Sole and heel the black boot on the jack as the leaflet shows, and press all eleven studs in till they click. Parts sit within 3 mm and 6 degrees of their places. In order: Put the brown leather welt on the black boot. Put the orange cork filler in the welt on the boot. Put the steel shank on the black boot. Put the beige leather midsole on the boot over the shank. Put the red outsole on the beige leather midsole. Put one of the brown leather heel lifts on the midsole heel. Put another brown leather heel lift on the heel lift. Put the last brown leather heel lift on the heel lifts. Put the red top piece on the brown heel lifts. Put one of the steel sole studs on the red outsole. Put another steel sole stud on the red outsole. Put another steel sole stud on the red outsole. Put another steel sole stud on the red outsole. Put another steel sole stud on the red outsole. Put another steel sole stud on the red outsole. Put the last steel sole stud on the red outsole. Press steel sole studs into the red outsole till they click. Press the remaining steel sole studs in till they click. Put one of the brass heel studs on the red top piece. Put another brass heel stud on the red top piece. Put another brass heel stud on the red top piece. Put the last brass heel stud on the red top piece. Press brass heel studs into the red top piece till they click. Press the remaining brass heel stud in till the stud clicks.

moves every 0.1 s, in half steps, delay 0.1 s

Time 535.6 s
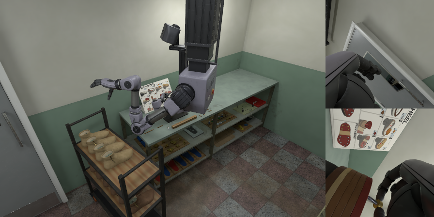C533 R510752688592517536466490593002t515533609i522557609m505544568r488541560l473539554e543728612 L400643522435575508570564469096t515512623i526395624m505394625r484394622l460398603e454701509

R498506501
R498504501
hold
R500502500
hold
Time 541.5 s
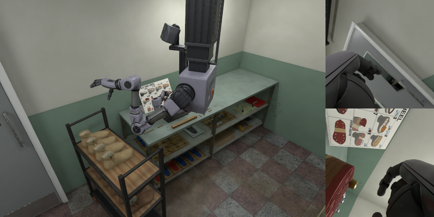C533 R510745686592518536466490593015t516525609i523567609m505544574r489540566l473538560e544729610 L400643522435575508570564469096t515512623i526395624m505394625r484394622l460398603e454701509

R500500500
R503500500500502503500
R507500500501504514500
R513498500501506527500
R519498498500508540500
R524496499502510549500
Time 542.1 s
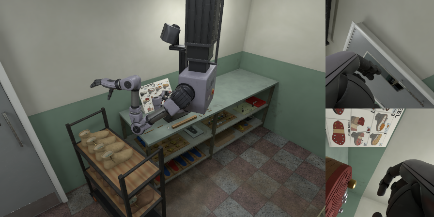C533 R511745685590527533469487594015t516525609i523567609m505544574r489540566l473538560e546729610 L400643522435575508570564469096t515512623i526395624m505394625r484394622l460398603e454701509

R529496498501512557500
R530496500500512560500
R529498498502512556500
R524498499502510546500
R519498498500508533500
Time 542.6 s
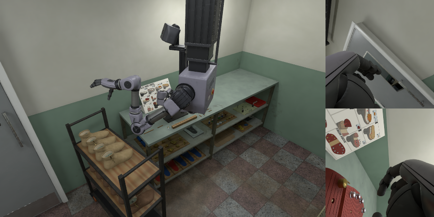C533 R518746685568569525490475596015t516525609i523567609m505544574r489540566l473538560e558731609 L400643522435575508570564469096t515512623i526395624m505394625r484394622l460398603e454701509

R513498500500506523500
hold
R502500499500500503500
hold
R500500500
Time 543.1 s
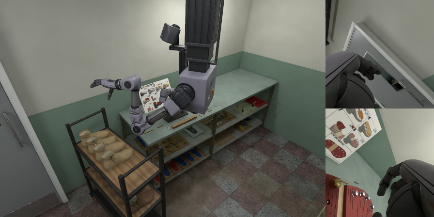C533 R520746684558578523496474597015t516525609i523567609m505544574r489540566l473538560e561731610 L400643522435575508570564469096t515512623i526395624m505394625r484394622l460398603e454701509

B499499501
B496497505
B491493513
B486488521
B481483530
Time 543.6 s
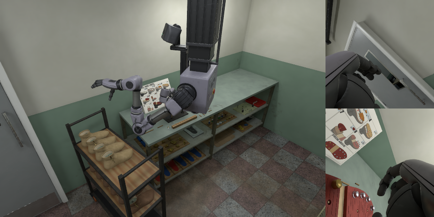C533 R519746684557578525493474596015t516525609i523567609m505544574r489540566l473538560e563731611 L405642518434575506571564471096t515512623i526395624m505394625r484394622l460398603e459701507

B475478537
B470473545
B466469551
B463466557
B459462563
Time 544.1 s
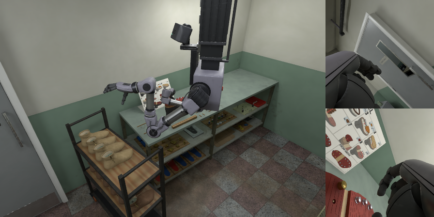C533 R516746684553578534477474594015t516525609i523567609m505544574r489540566l473538560e571731619 L431642501434575495575564483096t515512623i526395624m505394625r484394622l460398603e487701499

B456459569
B452455575
B450452579
B448450581
B446448585
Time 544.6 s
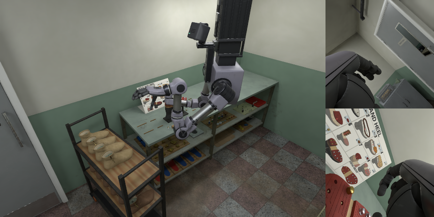C533 R512746682543578546456474586015t516525609i523567609m505544574r489540566l473538560e580731630 L472642485437575480577564501096t515512623i526395624m505394625r484394622l460398603e522701495

B445448586
B446448585
B446448585
B445447586
B446447586
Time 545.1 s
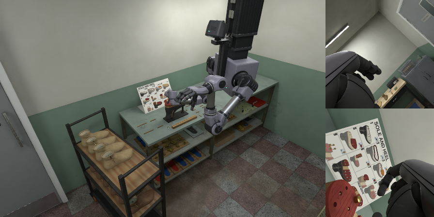C533 R508746679527578557432474568015t516525609i523567609m505544574r489540566l473538560e589731650 L530643479446575462573564524096t515512623i526395624m505394625r484394622l460398603e574701503

B447448585
B448450582
B450453577
B453456573
B457459568
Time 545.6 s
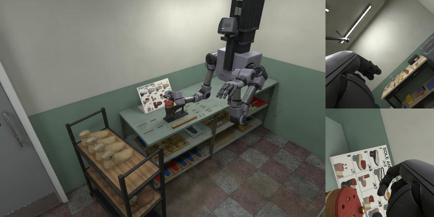C533 R506746675508578563414474544015t516525609i523567609m505544574r489540566l473538560e591731674 L589643492461575447561564546096t515512623i526395624m505394625r484394622l460398603e627701532

R496498498498500501500 B459462564
R498500501 B463466557
B466470552
B470474545
B476479537
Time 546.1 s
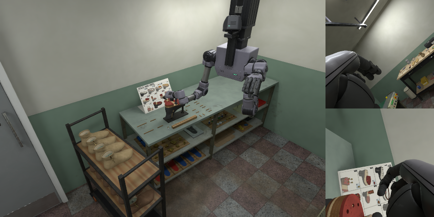C533 R504746672496578563407474527015t516525609i523567609m505544574r489540566l473538560e588731686 L620643507472575441552564557096t515512623i526395624m505394625r484394622l460398603e649701552

B480482530
B486487522
B491492513
hold
hold
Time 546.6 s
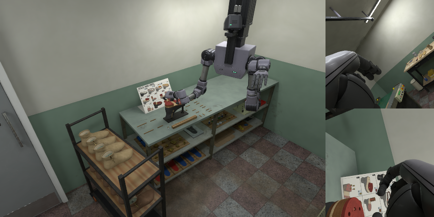C533 R503746671491578562405474519015t516525609i523567609m505544574r489540566l473538560e586731693 L633643516477575438547564561096t515512623i526395624m505394625r484394622l460398603e659701566

hold
hold
hold
R517500515496504501500
R534498532491508502500
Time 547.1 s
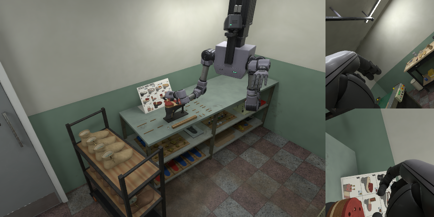C533 R504746671491579561406474520015t516525609i523567609m505544574r489540566l473538560e587731694 L633643516477575438547564561096t515512623i526395624m505394625r484394622l460398603e659701565

R556500553487512502500
R567500565482516503500
R581498579478520504500
R587498585476524505500
R595502591474526505500
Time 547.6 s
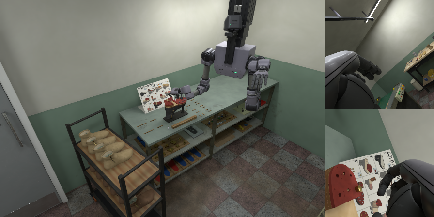C533 R522746688496588548411475538015t516525609i523567609m505544574r489540566l473538560e600731713 L633643516477575438547564561096t515512623i526395624m505394625r484394622l460398603e659701565

R596508590474526505500
R593518590474526505500
R590530585474526505500
R587542585475524504500
R585554581475524504500
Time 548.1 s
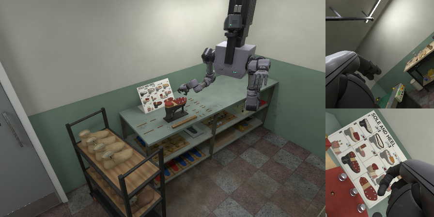C533 R544751708500596528422483560015t516525609i523567609m505544574r489540566l473538560e617720735 L633643516477575438547564561096t515512623i526395624m505394625r484394622l460398603e659701565

R574574571478522504500
R560592560478520504500
R544610542481518505500
R526616528485514504500
R514620512488510501500
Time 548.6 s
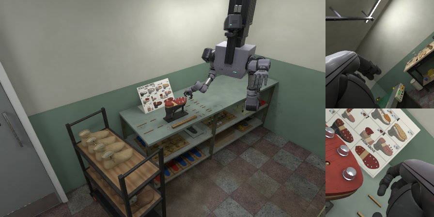C533 R560774722499600510434492575015t516525609i523567609m505544574r489540566l473538560e632701753 L633643516477575438547564561096t515512623i526395624m505394625r484394622l460398603e659701565

R505618506488508501500
R501596502491508502500
R498580501494506502500
R499554498
R500534500497502500500
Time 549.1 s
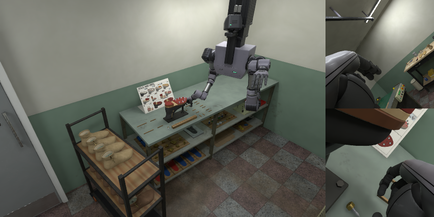C533 R561801723498600502440497580015t516525609i523567609m505544574r489540566l473538560e629708747 L633643516477575438547564561096t515512623i526395624m505394625r484394622l460398603e659701565

R500516500
hold
R500500500
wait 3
R483510488
R470522477
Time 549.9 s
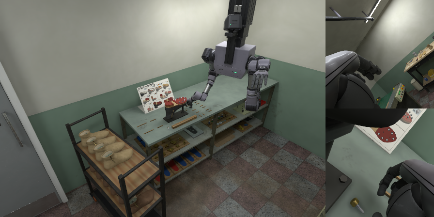C533 R561803723499600501440498580015t516525609i523567609m505544574r489540566l473538560e627710745 L633643516477575438547564561096t515512623i526395624m505394625r484394622l460398603e659701565

R465530474
R479530483
R491526492
R498518497
R500510500
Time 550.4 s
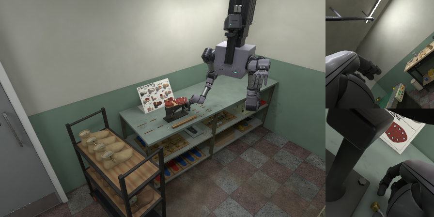C533 R555810719499600501440498580015t516525609i523567609m505544574r489540566l473538560e622716740 L633643516477575438547564561096t515512623i526395624m505394625r484394622l460398603e659701565

hold
hold
hold
R500500500
R500504500
R500506500
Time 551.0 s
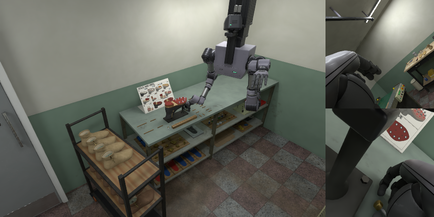C533 R555811719499600501440498580015t516525609i523567609m505544574r489540566l473538560e622716740 L633643516477575438547564561096t515512623i526395624m505394625r484394622l460398603e659701565

R500506500
R500504500
R500500500
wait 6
Rt500503500i500497500
Rt500504500i500495500
Rt500504500
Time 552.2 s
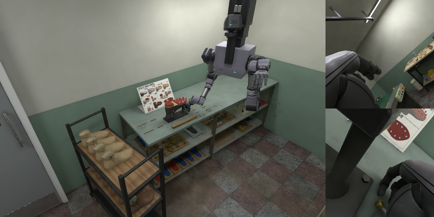C533 R555811719499600501440498580013t516527608i523566609m505544574r489540566l473538560e622716740 L633643516477575438547564561096t515512623i526395624m505394625r484394622l460398603e659701565

Rt500503500i500495500
Rt500502500i500496500
Rt500502500i500495500
Rt500503500i500495500
Rt500503500i500495500
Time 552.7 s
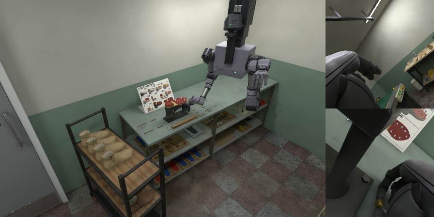C533 R555811719499600501440498580006t516531608i522559609m505544574r489540566l473538560e622716740 L633643516477575438547564561096t515512623i526395624m505394625r484394622l460398603e659701565

Rt500501499i500499499l500500499
R500502500t501503498i500498498m500500497r500500497l500500497
hold
Rt501505498i500496498m500500497r500500497
R500502500t501504499m500500497r500500497l500500498
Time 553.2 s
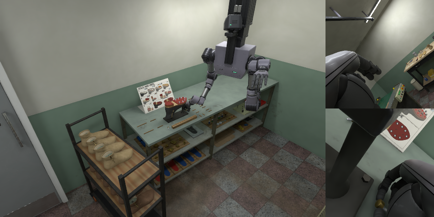C533 R555812719499600501440498580004t515532608i522557609m505544571r489540563l473538557e622716740 L633643516477575438547564561096t515512623i526395624m505394625r484394622l460398603e659701565

Rm500500497r500500497l500500498
R500502500m500500497l500500498
Rm500500497r500501497l500500498
hold
Rm500500497l500501498
Rr500501499
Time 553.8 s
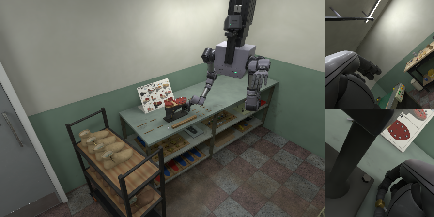C533 R555812719499600501440498580003t515532607i522557609m505544566r488541558l473538554e622716739 L633643516477575438547564561096t515512623i526395624m505394625r484394622l460398603e659701565

hold
hold
R501488502
R504474502500498503500
R516458511498496507500
R532448519496496511500
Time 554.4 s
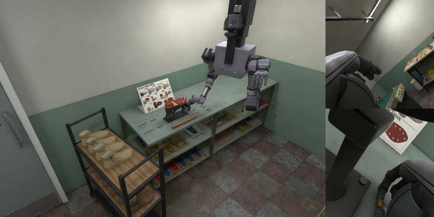C533 R556807719496600501439497579003t515532608i522557609m505544564r488542558l473539553e625713742 L633643516477575438547564561096t515512623i526395624m505394625r484394622l460398603e659701565

R553444533495498514500
R563448540494504515500
R550472532498516507500
R522500519502528496500
R493522530502532493500
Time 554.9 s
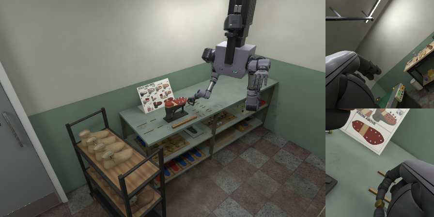C533 R567797727489599499444495583003t515532608i522557609m505544564r488542558l473539553e636702749 L633643516477575438547564561096t515512623i526395624m505394625r484394622l460398603e659701565

R483532561501528494500
R480534593500514503500
R477530605496502511500
R479524611495496516500
R482514605498500517500
